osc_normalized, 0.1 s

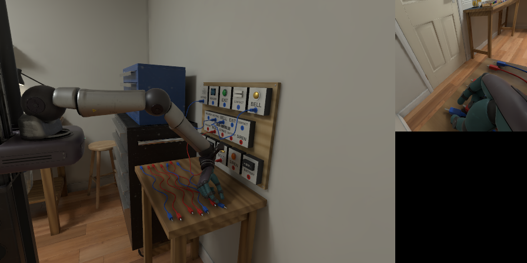R 608 -218 29, 26 -67 -70, -93 -37 0, 11, tips 15 29 124, 15 65 126, 7 44 74, -10 40 66, -22 39 60. Base. Camera 200 -785 456, 46 86 -23, 89 -46 4

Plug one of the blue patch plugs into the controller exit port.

[0.002, -0.002, -0.020, 0.000, 0.000, 0.000, 0.77, 0.000, 0.000, 0.000, 0.000, 0.000, 0.000, 0.000, 0.000, 0.000, 0.000, 0.000, 0.000, 0.000, 0.000, 0.000, 0.000, 0.000, 0.000]
